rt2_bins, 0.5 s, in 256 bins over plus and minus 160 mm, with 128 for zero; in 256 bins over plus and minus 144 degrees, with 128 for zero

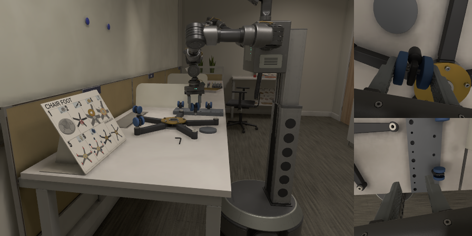R 451 -279 333, 1 0 -100, 10 -100 0, 38. L 449 105 142, -3 3 -100, 93 36 -2, 51. Base. Camera 419 1599 429, 9 -97 -24, -100 -9 0

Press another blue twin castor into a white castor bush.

0 128 128 128 128 128 128 166 117 208 122 126 127 88 159 128 128 128
